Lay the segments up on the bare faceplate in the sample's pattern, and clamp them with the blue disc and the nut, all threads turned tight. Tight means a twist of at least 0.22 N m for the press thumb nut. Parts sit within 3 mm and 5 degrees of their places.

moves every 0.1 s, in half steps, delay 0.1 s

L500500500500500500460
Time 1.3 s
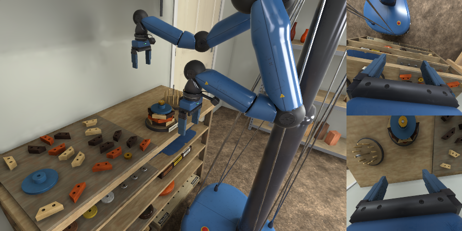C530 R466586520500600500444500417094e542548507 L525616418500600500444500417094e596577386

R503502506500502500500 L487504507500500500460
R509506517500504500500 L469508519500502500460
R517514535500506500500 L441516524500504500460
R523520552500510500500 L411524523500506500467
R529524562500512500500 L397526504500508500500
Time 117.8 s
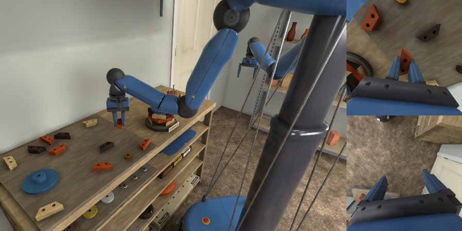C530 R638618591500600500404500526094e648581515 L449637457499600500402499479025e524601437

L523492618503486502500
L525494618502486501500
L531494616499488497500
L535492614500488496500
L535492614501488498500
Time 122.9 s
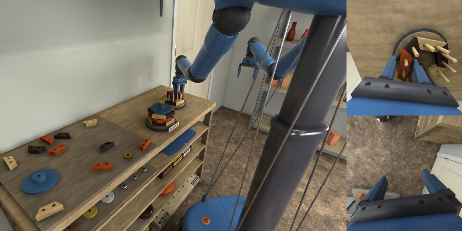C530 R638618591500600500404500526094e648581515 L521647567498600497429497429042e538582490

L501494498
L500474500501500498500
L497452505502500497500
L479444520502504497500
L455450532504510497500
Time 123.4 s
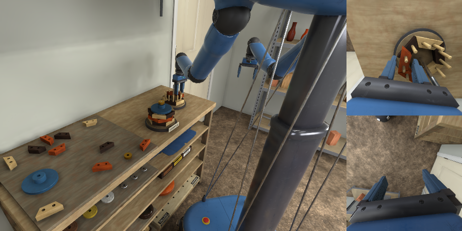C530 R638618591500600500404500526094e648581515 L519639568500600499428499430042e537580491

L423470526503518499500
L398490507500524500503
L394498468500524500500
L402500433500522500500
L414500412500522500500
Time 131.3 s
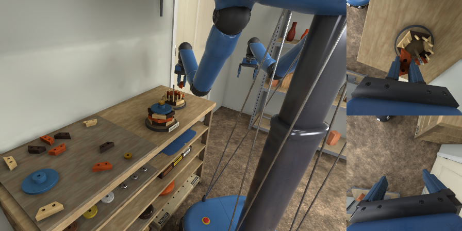C530 R638618591500600500404500526094e648581515 L524628554499600508403497526025e541593475

L500536496490500497500
L500532496486500497500
L499518497489500499500
L501504498
hold
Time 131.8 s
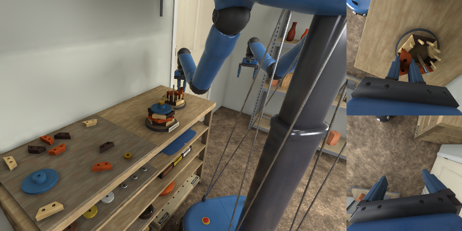C530 R638618591500600500404500526094e648581515 L524633554500600500403500526025e541592477

hold
hold
hold
hold
L499508502
L497516501
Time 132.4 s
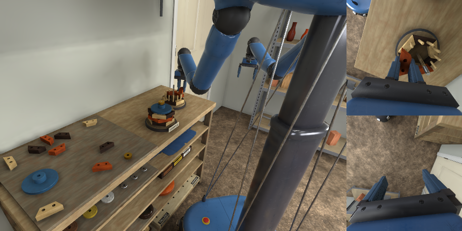C530 R638618591500600500404500526094e648581515 L524633553500600500403500526025e541592477

L498516499
L500514500
L500514500
L501520498
L501536498502500505500
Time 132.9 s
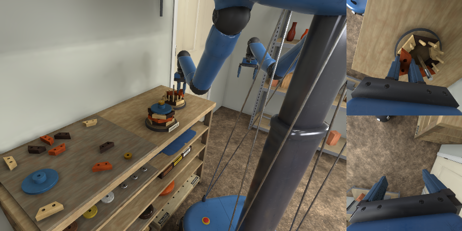C530 R638618591500600500404500526094e648581515 L524638554500600500403500526025e541592476

L502542501
L500536500501500503500
L500524500
L501512498
hold
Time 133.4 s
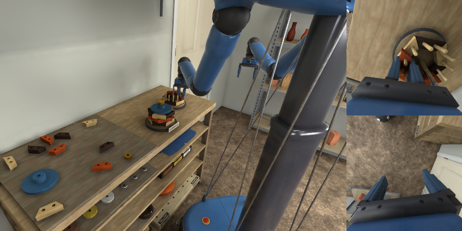C530 R638618591500600500404500526094e648581515 L524647554498600501403497526025e542593475

hold
hold
L500502500500500500517
hold
hold
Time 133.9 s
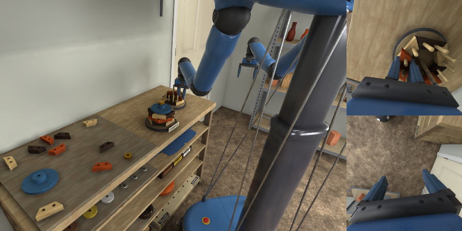C530 R638618591500600500404500526094e648581515 L524647554498600501403497526025e542593475

hold
hold
hold
L501484498
L501462498498500499500
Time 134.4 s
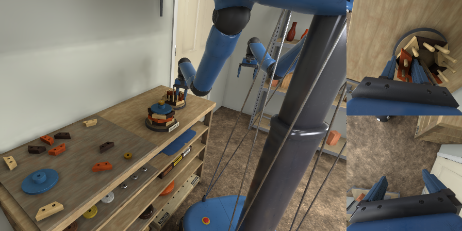C530 R638618591500600500404500526094e648581515 L524646554498600501403497526042e542593475

L497446485499496497500
L488444461500488496500
L467460436499476497500
L443482417498466499500
L420496418498462499503
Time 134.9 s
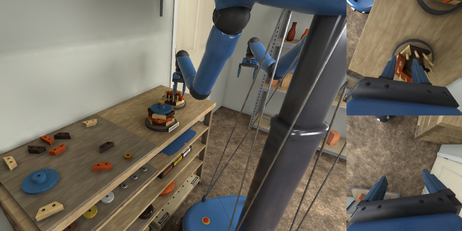C530 R638618591500600500404500526094e648581515 L517635541500600501400500509042e540597467

L401500435498462499500
L392502448498462499500
L387504452500462500500
L387504452499464502500
L391502450499462502500
